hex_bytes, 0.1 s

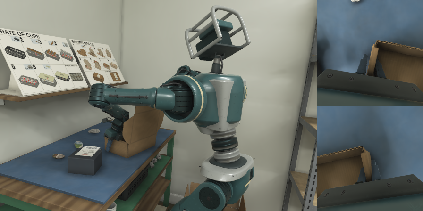R -98 479 1383, -28 94 20, 56 0 83, 9. L -237 485 1177, -31 95 10, 57 10 81, 18. Base. Camera 518, 1 19 98, 100 -6 0

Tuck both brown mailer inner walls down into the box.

800800800800800800EE5800800800800800800D68800800800
